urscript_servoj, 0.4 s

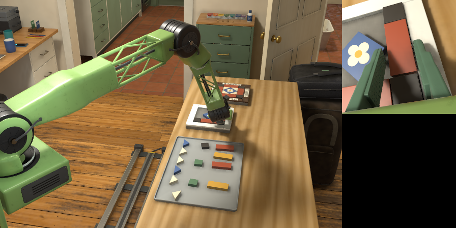R joints 4 77 78 -53 -36 -155, 1149 36 857, 70 42 -58, 52 -85 0, 39. Torso joints 899. Base. Camera -309 -1047 1886, 62 61 -49, 70 -71 -1
servoj([0.0712, 1.3401, 1.3564, -0.9256, -0.6311, -2.7129])
rq_move(159)
set_torso([0.899])
set_base([0.000, 0.000, 0.0000])

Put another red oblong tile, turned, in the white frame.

servoj([0.0713, 1.3292, 1.3648, -0.9296, -0.6289, -2.7072])
rq_move(136)
